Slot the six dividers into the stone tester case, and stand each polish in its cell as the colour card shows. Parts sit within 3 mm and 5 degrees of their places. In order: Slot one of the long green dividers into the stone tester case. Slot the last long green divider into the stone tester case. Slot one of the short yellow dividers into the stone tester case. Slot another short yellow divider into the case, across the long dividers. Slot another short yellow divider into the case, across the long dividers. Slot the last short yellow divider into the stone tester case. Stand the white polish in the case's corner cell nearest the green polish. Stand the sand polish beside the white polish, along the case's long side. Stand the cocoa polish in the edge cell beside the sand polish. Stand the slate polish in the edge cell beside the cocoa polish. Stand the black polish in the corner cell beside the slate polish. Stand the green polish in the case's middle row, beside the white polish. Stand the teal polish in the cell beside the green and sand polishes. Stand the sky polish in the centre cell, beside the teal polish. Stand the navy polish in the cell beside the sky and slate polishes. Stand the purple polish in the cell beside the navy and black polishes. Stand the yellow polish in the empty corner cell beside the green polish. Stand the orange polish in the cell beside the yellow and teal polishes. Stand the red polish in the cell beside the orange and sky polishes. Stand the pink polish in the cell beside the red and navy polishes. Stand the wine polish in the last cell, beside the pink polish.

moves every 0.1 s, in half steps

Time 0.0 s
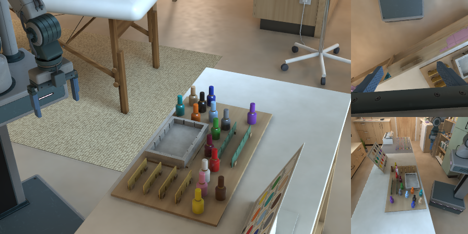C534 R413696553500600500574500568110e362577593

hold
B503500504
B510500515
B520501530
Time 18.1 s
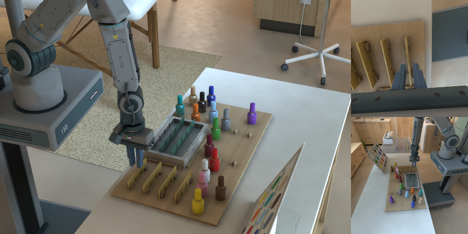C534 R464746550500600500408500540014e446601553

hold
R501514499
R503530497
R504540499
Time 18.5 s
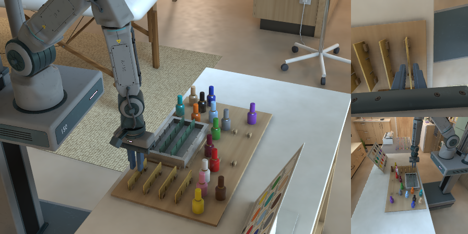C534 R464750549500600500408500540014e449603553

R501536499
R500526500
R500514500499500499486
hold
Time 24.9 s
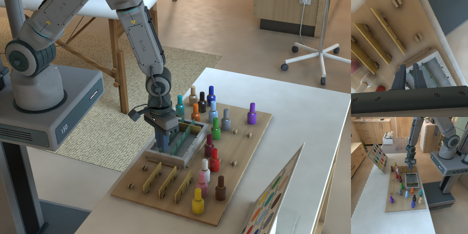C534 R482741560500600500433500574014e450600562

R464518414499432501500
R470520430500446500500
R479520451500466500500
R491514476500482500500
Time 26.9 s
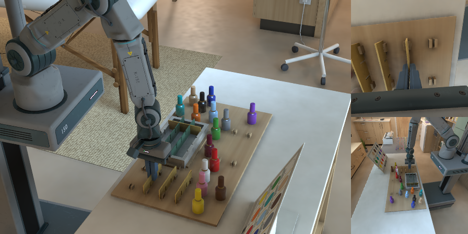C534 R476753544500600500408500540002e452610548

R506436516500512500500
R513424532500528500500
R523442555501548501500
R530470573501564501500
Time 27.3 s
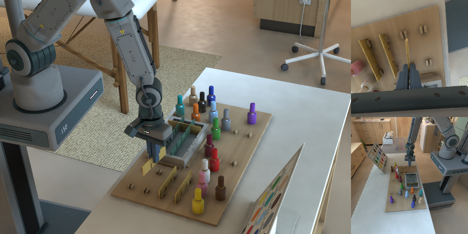C534 R478740551501600500418501557002e445600554

R535490585501574501500
R535494585500576500500e533496592
R535494585500574500500e529498593
R535494585500574500500e522502586
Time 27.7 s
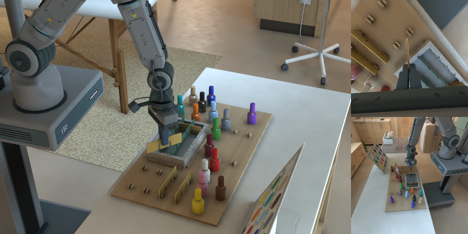C534 R485738568500600500460500591002e451598573

R535498585500574500500
R534500583500574500500
R534504583500574500500
R532508579500570500500
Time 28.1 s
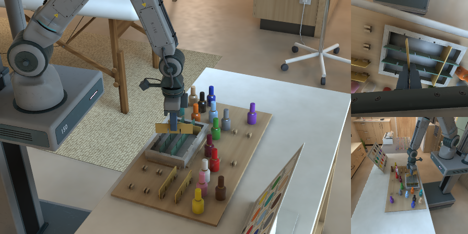C534 R493738586499600499513501599002e455600590

R523514558500552500500
R516516535500532500500
R507512513501516499500
hold
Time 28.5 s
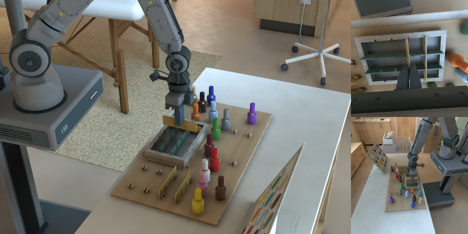C534 R496741595499600500540501592002e458603599

hold
R500500500
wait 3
R499502499
R499506499
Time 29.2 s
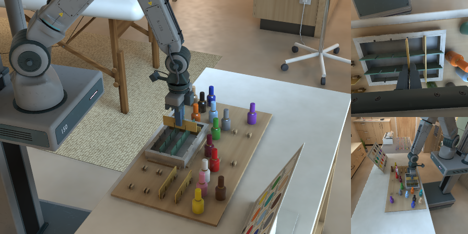C534 R496741595499600500540500592002e458603598

R499516499
R500522500
R500524500
R500524500
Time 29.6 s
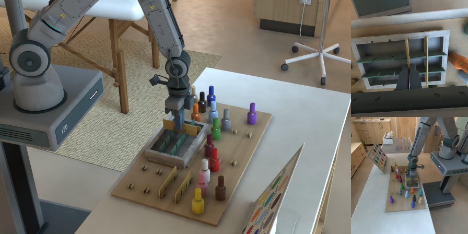C534 R496745595499600500540500592002e460606598

R500524500
R500524500
R500532500
R501528499500500503500
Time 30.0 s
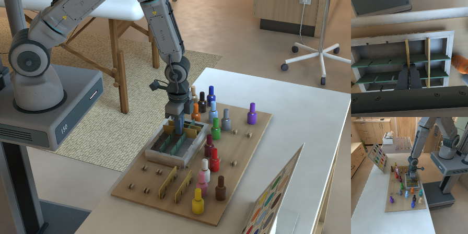C534 R496750595499600500540500592002e464610598

R500512500
hold
hold
R499504499499500499512
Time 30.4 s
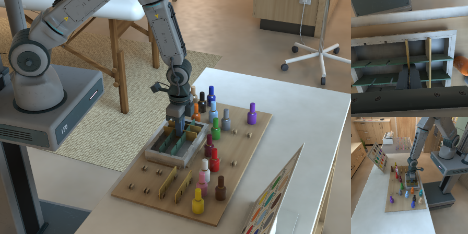C534 R496752595498600500540501592002e465611598

hold
hold
hold
R499496501
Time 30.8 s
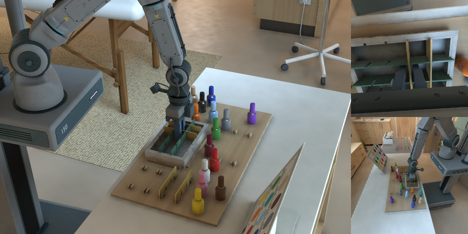C534 R496752595499600500540501592014e465611598

R500484500
R500468500
R497448494500496500500
R498436486500488500500
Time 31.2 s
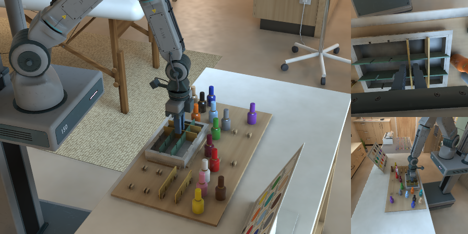C534 R496746594499600499539501592014e461607598

R493452460500468500500
R488480434500448500500
R488498419500436500500
R488504416500432500500
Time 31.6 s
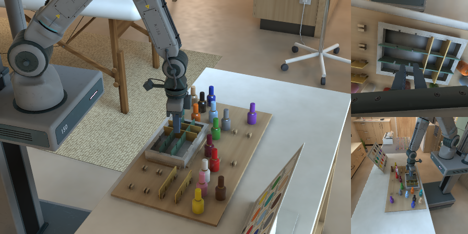C534 R494740583500600499507501600014e457601587

R485504416500432500500
R485506416500432500500
R485506416500432500500
R486506417499432501500
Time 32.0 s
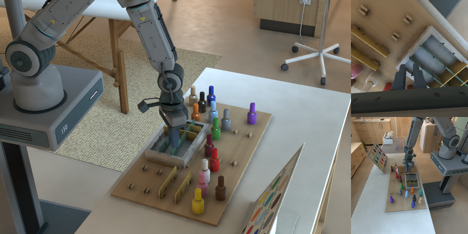C534 R491741565500600500458500591014e455602569

R486506415499432501500
R486508415500434500500
R486512417500436500500
R486516426500438500500
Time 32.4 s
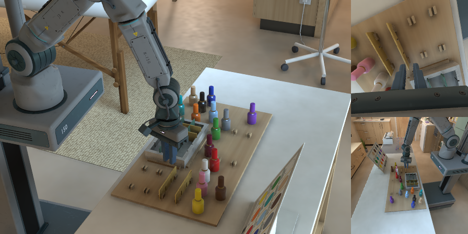C534 R489743547500600500420500560014e450605553

R491518446500454500500
R494516467500474500500
R498510489500488500500
R500504497
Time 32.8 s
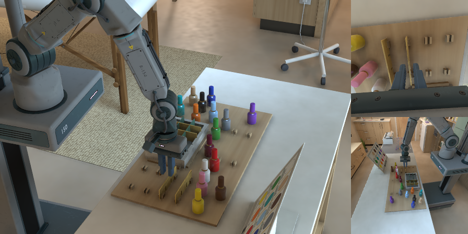C534 R487746540500600500408500540014e449608545

hold
hold
R501514499
R501530499
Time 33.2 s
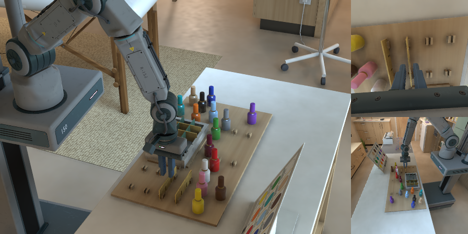C534 R487748539500600500408500540014e449609544

R501540501
R501536501
R500526500
R499514499500500500486
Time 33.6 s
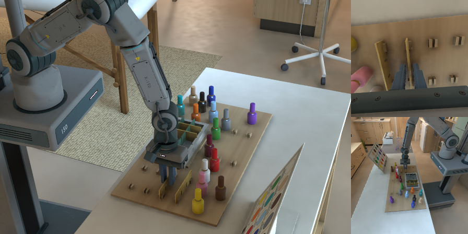C534 R488755539500600500408500540014e454614544

R500504500
hold
hold
R500498500
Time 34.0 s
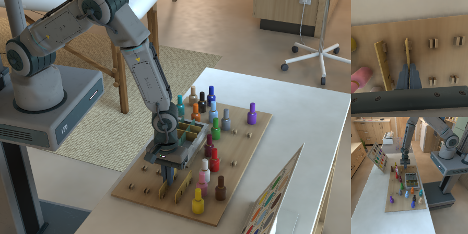C534 R488755539500600500408500540002e454615544

R500482500
R500462503499502499500
R502436514499514499500
R503424530500530500500
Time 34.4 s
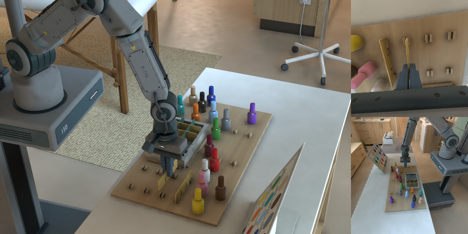C534 R488745541501600499411501546002e450609546

R507440551501550501500
R506468568501564501500
R508488577500572500500
R510492578500574500500
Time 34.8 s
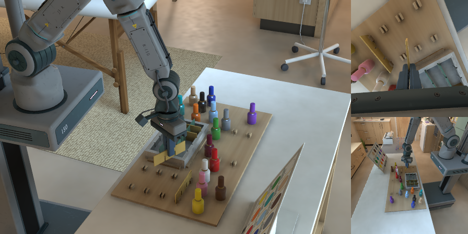C534 R489739555500600499442501581002e450601559

R508494577500574500500
R508496577501574501500
R508498577501574501500
R508500577500574500500
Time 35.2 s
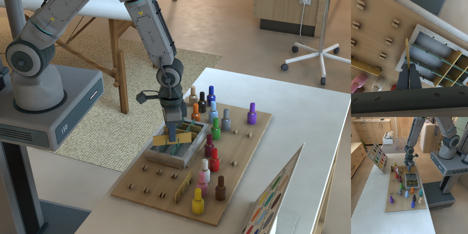C534 R491738571499600500492500600002e453600575

R508504577500572500500
R508508574500570500500
R506514554500554500500
R504518534500534500500
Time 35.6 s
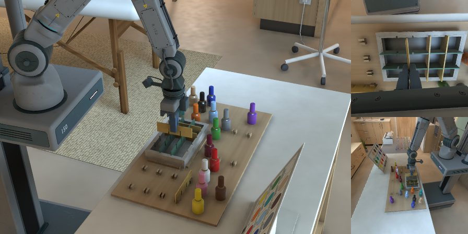C534 R492740585499600499536501593002e456601590

R502512514501516499500
hold
hold
R500500500
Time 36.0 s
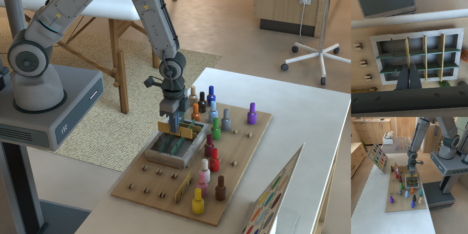C534 R492741586499600500540500592002e457602591

hold
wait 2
R500502500
R500506500
R500516500
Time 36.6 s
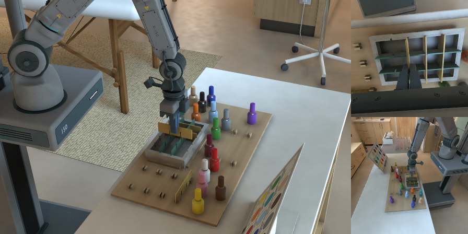C534 R492742586499600500540500592002e457602591

R500522500
R500524500
R500524500
R500524500
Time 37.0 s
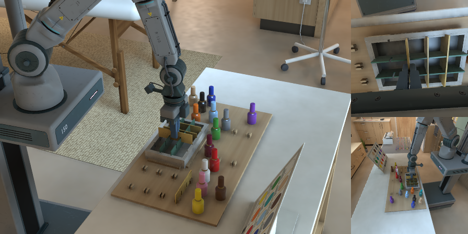C534 R493747586499600500540500592002e461606590

R500526500
R499526499
R500520500
R500510500
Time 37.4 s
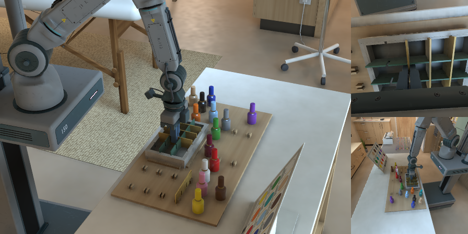C534 R492752586499600500540500592002e464610590

hold
hold
R500502500499500501512
hold
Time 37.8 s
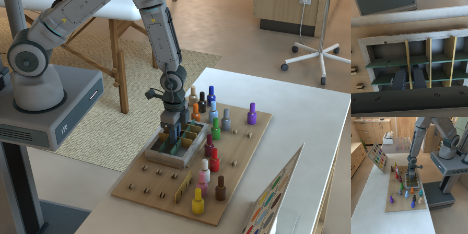C534 R492752586499600499540501592014e464610590

R500500500500500500500
R499488499
R499472499
R502452496500498500500
